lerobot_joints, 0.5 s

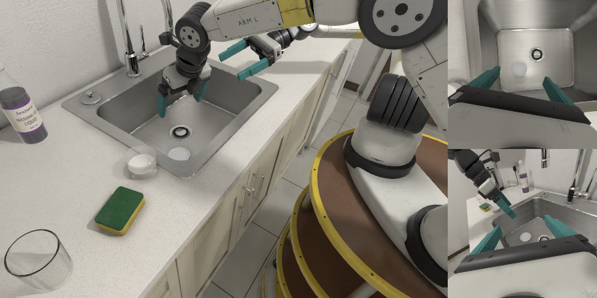R joints -45 -80 -80 129 139 -29 -48, 417 -466 286, 90 26 -34, 28 -96 0, 110. L joints -53 52 -16 71 17 46 152, 585 -360 236, 16 -30 -94, -88 -48 0, 110. Camera 618 282 717, -18 -67 -72, -98 20 6
{"right_j1.pos": -45.2, "right_j2.pos": -80.1, "right_j3.pos": -80.2, "right_j4.pos": 129.1, "right_j5.pos": 138.7, "right_j6.pos": -28.7, "right_j7.pos": -47.7, "right_grip.pos": 100, "left_j1.pos": -53.2, "left_j2.pos": 51.8, "left_j3.pos": -16.2, "left_j4.pos": 71.1, "left_j5.pos": 16.8, "left_j6.pos": 46.3, "left_j7.pos": 152.1, "left_grip.pos": 100}

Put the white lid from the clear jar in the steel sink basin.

{"done": true}
